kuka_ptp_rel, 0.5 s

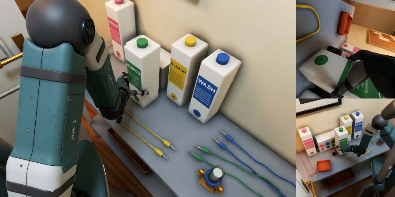R joints -62 39 134 -62 -73, 336 454 121, 83 33 -45, -37 93 0, 96, tips 15 -14 122, 21 102 125, 4 98 125. Torso joints 705. Base. Camera 234 -94 760, 16 58 -80, 96 -27 -1

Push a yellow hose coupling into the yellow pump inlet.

PTP_REL {A1 1.22, A2 -0.24, A3 1.16, A4 -1.00, A5 -0.05}
GRIP(85.0)
SET_thumb({thumb_x 0.0, thumb_y 1.3, thumb_z 0.1})
SET_index({index_x -0.2, index_y -2.6, index_z 0.7})
SET_middle({middle_x 0.0, middle_y -1.0, middle_z -0.1})
SET_base({forward -0.1, left 0.0, turn_left 0.06})
